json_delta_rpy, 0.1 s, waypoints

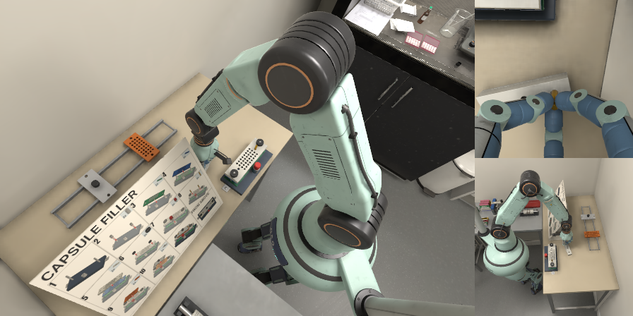R 286 -295 48, 0 0 -100, 97 25 0, 3, tips 0 -9 146, 9 5 146, -8 4 146. Base. Camera 335 93 812, -19 -45 -87, -98 17 13

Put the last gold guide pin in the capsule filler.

{"arm": {"position": {"x": -1.3, "y": -0.6, "z": 15.5}, "grip": 0.01, "thumb": {"thumb_x": 0.0, "thumb_y": 6.7, "thumb_z": -3.6}, "index": {"index_x": -10.2, "index_y": -5.4, "index_z": -6.1}, "middle": {"middle_x": 9.6, "middle_y": -5.6, "middle_z": -5.8}}, "base": {"forward": -0.5, "left": -0.3, "turn_left": 0.0}}
